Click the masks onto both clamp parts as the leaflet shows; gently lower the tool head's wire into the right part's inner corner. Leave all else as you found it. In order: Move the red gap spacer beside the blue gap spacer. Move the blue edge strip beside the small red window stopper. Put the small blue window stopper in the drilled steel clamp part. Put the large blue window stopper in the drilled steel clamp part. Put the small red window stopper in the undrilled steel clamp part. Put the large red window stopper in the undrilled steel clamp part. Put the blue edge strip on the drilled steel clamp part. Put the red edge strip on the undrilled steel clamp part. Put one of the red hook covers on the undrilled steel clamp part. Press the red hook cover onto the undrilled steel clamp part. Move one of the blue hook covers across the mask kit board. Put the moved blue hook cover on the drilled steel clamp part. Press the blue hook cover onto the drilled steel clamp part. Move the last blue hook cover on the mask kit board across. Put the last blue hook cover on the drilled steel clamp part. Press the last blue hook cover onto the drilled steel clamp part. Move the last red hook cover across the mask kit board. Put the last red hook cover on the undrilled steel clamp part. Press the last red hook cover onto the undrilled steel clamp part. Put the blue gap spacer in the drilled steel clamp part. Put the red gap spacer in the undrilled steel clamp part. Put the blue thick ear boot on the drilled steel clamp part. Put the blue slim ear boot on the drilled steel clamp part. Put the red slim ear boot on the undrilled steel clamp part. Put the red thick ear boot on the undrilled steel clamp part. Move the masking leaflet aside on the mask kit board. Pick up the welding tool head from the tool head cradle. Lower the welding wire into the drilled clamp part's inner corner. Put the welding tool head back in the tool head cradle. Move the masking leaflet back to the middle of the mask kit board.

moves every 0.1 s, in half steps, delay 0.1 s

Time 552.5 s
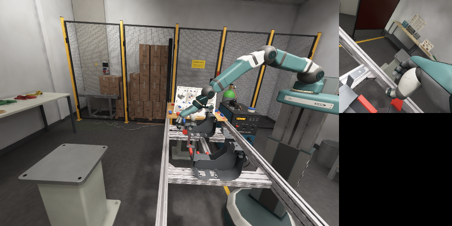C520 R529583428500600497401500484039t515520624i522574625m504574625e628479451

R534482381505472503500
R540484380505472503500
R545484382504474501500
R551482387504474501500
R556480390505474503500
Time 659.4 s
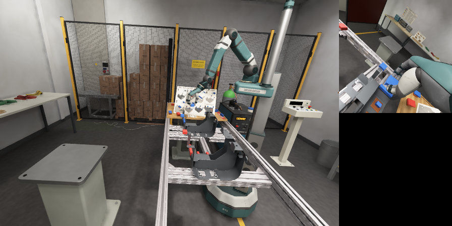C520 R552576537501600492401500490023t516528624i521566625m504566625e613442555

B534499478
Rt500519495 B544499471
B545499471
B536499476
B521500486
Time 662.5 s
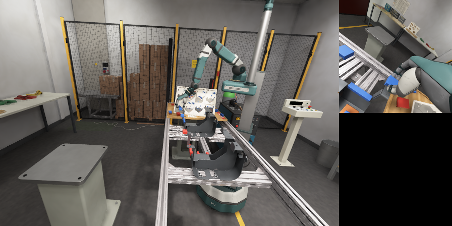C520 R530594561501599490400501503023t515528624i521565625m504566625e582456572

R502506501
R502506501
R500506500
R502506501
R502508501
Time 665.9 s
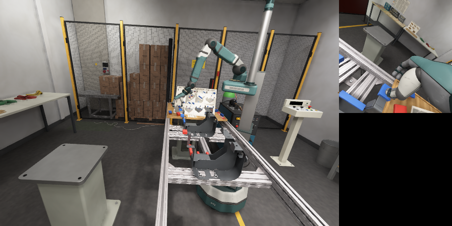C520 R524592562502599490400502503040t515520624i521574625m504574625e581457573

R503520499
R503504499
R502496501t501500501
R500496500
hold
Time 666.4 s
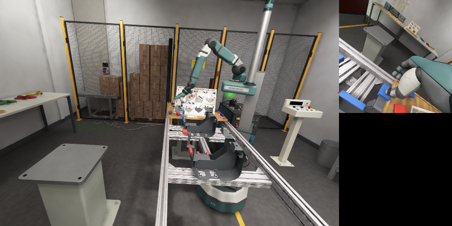C520 R524592562502599490400502503039t515520625i521574625m504574625e582456573

hold
hold
R500474500t500500499
R499446502
R497422510500502500500
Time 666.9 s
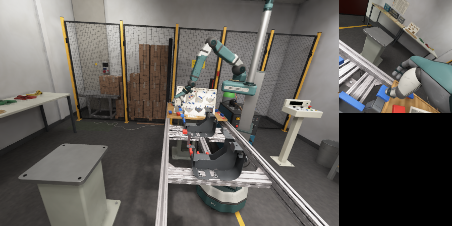C520 R524586562501599490400501503039t516520624i521574625m504574625e585452573

R491416527502504501500
R475440557504508500500
R462472584505510498500
R456490599507512499500
R459496605506512501500
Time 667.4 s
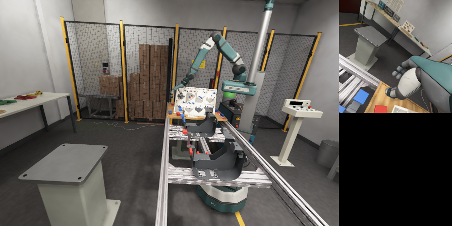C520 R516573578501600493401501511039t516520624i521574625m504574625e591445581

R466498606506512501500
R470498611506512501500
R474498612506512501500
R478498612506512501500
R484498611507510499500
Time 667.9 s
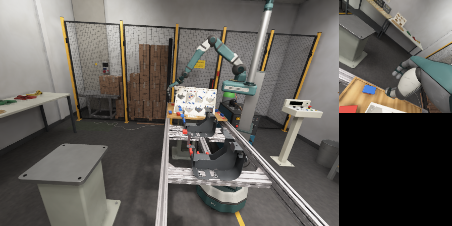C520 R509572604500600498402500521039t516520624i521574625m504574625e589448591

R489496613507510499500
R493498614507512499500
R498498614506512501500
R502498614507512499500
R507498614505510498500
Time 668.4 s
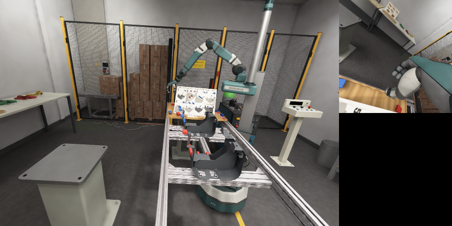C520 R507572636501600504405500532039t516520624i521574625m504574625e589453606

R511498614505510498500
R514498613505510498500
R519498611505510498500
R525500609505510498500
R525506609505510498500
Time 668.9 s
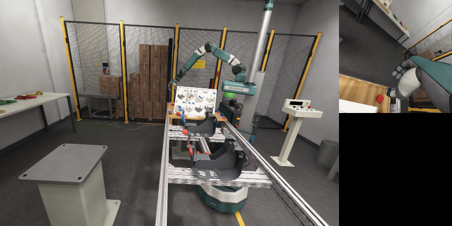C520 R510572663504600508409500541039t516520624i521574625m504574625e591457616

R526518603505510498500
R518550574504506500500
R512582542503504499500
R506602519
R502606505502500501500
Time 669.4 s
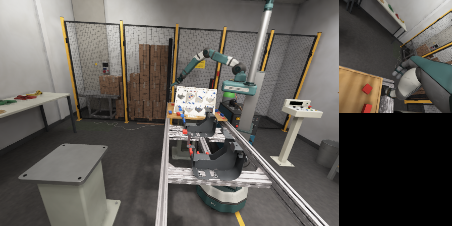C520 R515587683507599511411501546039t516520624i521574625m504574625e590473629

R501596494
R501578485
R500554482502498501500
R500534482
R501518489500498500500
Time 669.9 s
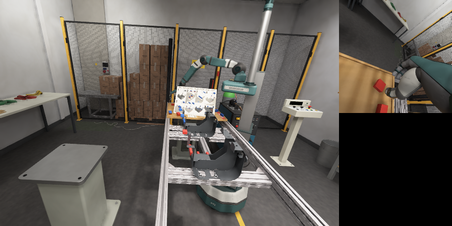C520 R515606680506599511411500545039t516520624i521574625m504574625e586487630

R500506496
hold
hold
R500508500
R500520500
R500532500
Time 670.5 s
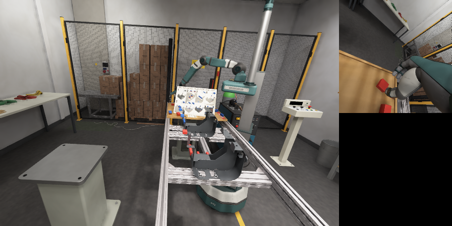C520 R515608679506599511411500545039t516520624i521574625m504574625e586489630

R501538498
R501536498
R500530500
R500520500
R500512500
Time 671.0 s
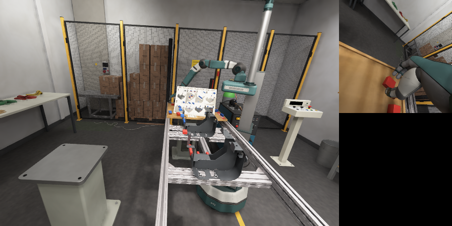C520 R515617679506599511411500545039t516520624i521574625m504574625e585496630

hold
R500502500
hold
hold
Rt499504500i500495500m500496500
hold
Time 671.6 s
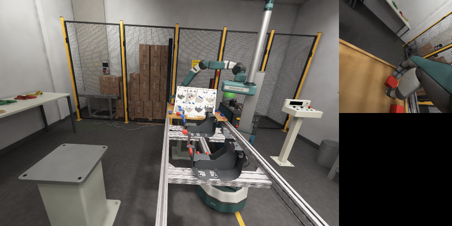C520 R515618679506599511411500545038t515521624i521573625m504574625e585497630

Ri500495500m500496500
Rt500503500i500495500m500496500
Rt500503500i500495500m500496500
Ri500495500m500496500
Rt500503500i500495500m500496500
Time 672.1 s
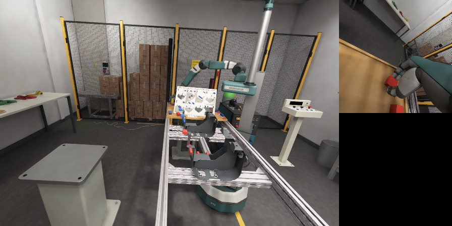C520 R515618679506599511411500545026t515525624i521566626m504567625e585497630

Rt500499501i501500500m500496501
Rt500499500m500496500
Rt501507498i500495498m500499499
Rt502516496i499489497m500498498
Rt502522494i499486496m500496498
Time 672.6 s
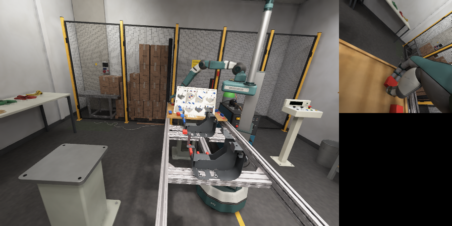C520 R515618679506599511411500545024t515526624i521564625m504565625e585497630

R500496500
R500472500t502519495m500495498
R504446502499502502500i499486496
R515432510493512501500
R529434517484524501500
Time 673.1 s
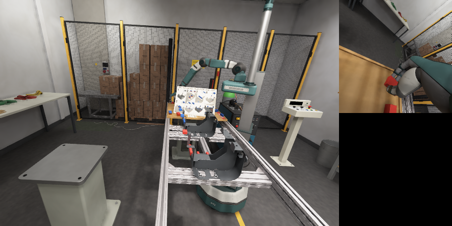C520 R516608680505599509412500548023t515527624i521564626m504565625e586488631

R543458522475536501500
R554484521470544501500
R558498519469548500500
R560500519470550501500
R561502518471550499500
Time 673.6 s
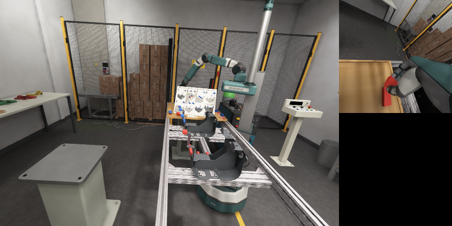C520 R530603684502598482438515577023t515527624i521564626m504565625e592480635

R561500518473550500500
R562500516474550498500
R562502511474550498500
R561502509475552496500
R561500509477552497500
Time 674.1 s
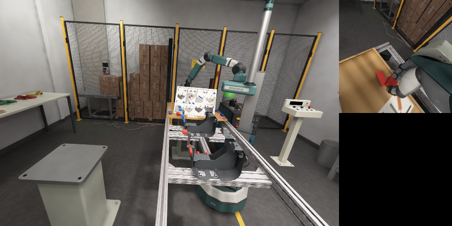C520 R545603686489591461479537591023t515527624i521564626m504565625e599477640

R560500506478552495500
R561502504478552495500
R559502503480552494500
R559500503480552494500
R558500501481554493500
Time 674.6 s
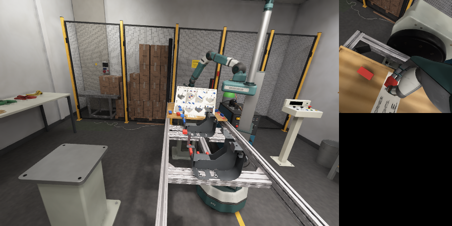C520 R561603686470583454525554581023t515527624i521564626m504565625e605474644

R558500496481554493500
R557500493482554491500
R556500493483552489500
R556500493483552489500
R556500491484554487500
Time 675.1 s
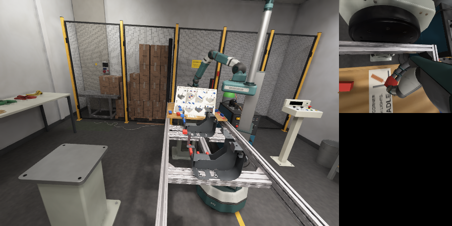C520 R575603685455580460563560548023t515527624i521564626m504565625e611471647

R555500490485554486500
R552500486485552486500
R550500485486552484500
R547500484487552482500
R548500482488552480500t501519494
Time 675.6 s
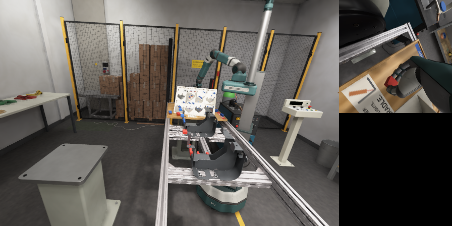C520 R590603682449582474585553502023t515527624i521564626m504565625e616470649

R549498480487552477500
R546498481487550477500
R546498481490550477500
R543498477490550475500
R541498476490550472500
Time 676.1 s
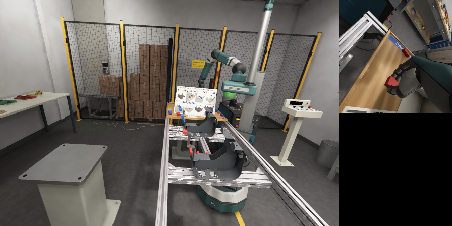C520 R602603678457589487585535460023t514527624i521564626m504565625e619469651

R542500475489548469500
R541500476490548470500
R540502475491546469500
R540506475491544469500
R530526482493534474500
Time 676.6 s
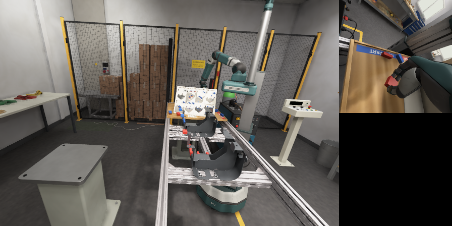C520 R614603672479598493565509424023t514527624i521564626m504565625e621472653

R520544488496524482500
R510546494497512489500
R503534499
R498518499
hold
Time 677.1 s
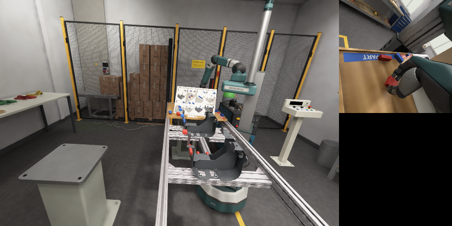C520 R618613669490599492553499415023t514527624i521564626m504565625e622483657

hold
R500500500502500501500
Rt503518495
hold
hold
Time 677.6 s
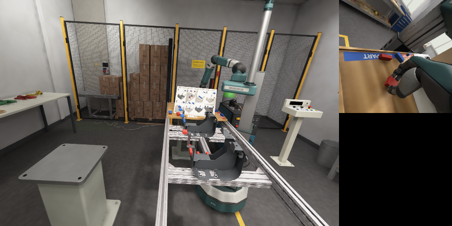C520 R618613669490599493553500415023t514527624i521564626m504565625e621482657

R502504501
R503508499502502501500
R503510499
R503510499
R500510500
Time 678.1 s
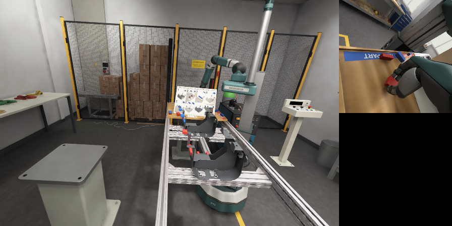C520 R619615669490599494552500415023t514527624i521564626m504565625e622484657

R500508500
R500506500
R500506500
R500506500
R500504500
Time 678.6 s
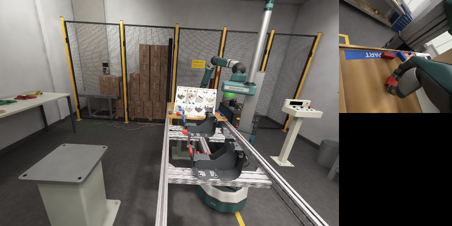C520 R619617669490599494552500415023t514527624i521564626m504565625e622486657

R500504500
R500504500
R499506497
R499506497
R500500500
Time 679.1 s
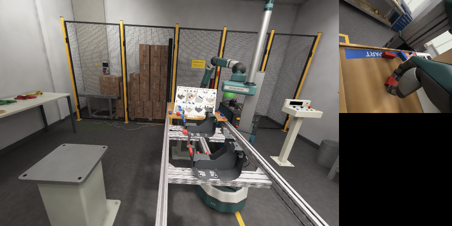C520 R619618669490599494552500415023t514527624i521564626m504565624e621486658

hold
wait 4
Rt502518495m500496499
Rt501508498i500493498m500498499
Rt500499500i500501500m500501500
Rt500498500i500502500m500502500
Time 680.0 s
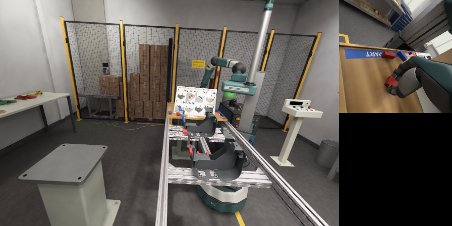C520 R619618669490599494552500415024t514526624i521564626m504565625e622486658

Rt500496500i500504500m500504500
Rt501493500i500511500m500508500
Rt501493500
Rt501497500i500506499
hold
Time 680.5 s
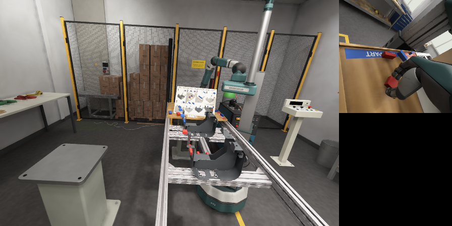C520 R619618669490599494552500415041t515519624i521575626m504573625e622486658

Ri500499500
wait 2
R500472500
R500442500
R501420498501494507500
R503416499503484515500
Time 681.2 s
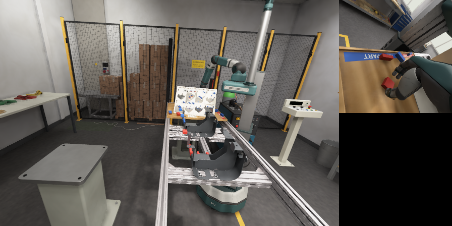C520 R619610669489599494553501415040t515519624i521574626m504574625e623476655

R503442499507472526500
R504480500508462533500
R504498500509458534500
R504500502512456533500
R502500501513454531500
